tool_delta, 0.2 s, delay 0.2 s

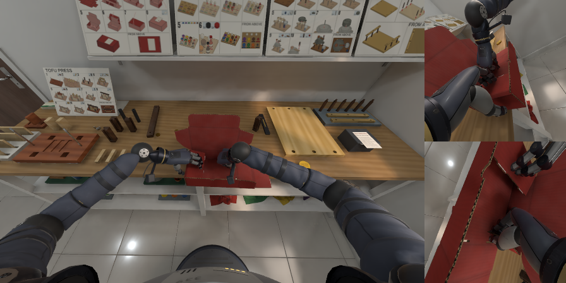R 89 612 390, 42 88 22, -85 30 43, 0, tips 14 35 124, 21 48 125, 3 47 122, -12 45 119, -26 50 108. L -94 566 341, 30 95 7, -93 30 -22, 71, tips 15 -4 125, 21 -88 125, 4 -90 125, -12 -88 121, -26 -83 111. Base. Head 0 48. Camera 1471, 0 74 67, 100 0 0

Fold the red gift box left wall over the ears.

R506500513504501498500t507544475i497477487m502496497r500499500l499500500 L488490507499505518494t500494500i500501500m500498500r500508500l499497499 B500500500 E501500
